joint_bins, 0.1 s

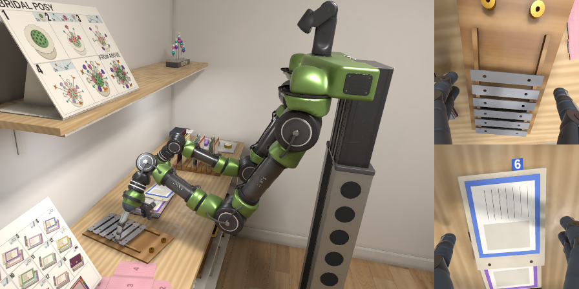R joints -11 18 95 -9 -75 -167, 625 -132 39, -1 1 -100, -100 5 1, 126, tips 0 -83 141, 12 82 142, -12 82 142. L joints -9 21 95 -40 -103 -108, 603 206 57, 7 -2 -100, 26 97 0, 126, tips 0 79 143, 12 -77 144, -12 -77 144. Torso joints 564. Base. Camera 155 1094 760, 17 -92 -36, -98 -20 6

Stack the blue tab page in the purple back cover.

127 127 125 126 133 129 255 128 128 128 128 128 128 128 128 128 128 128 128 128 128 128 255 128 128 128 128 128 128 128 128 128 128 128 128 128
